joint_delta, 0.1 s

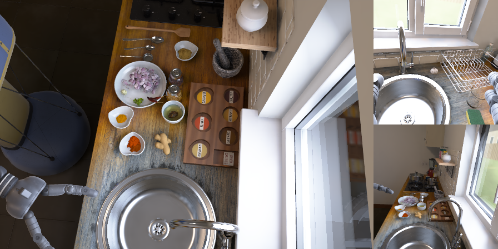R joints 28 100 -7 139 -69 -41 -124, 651 -597 1261, 85 -36 -38, -36 -93 8, 152, tips 0 -92 177, 15 90 178, -15 90 178. Torso joints 673. Base. Camera 944 -640 2214, -1 35 -94, 100 9 2

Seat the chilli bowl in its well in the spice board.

R556461453498488514483500i500500500m500500500
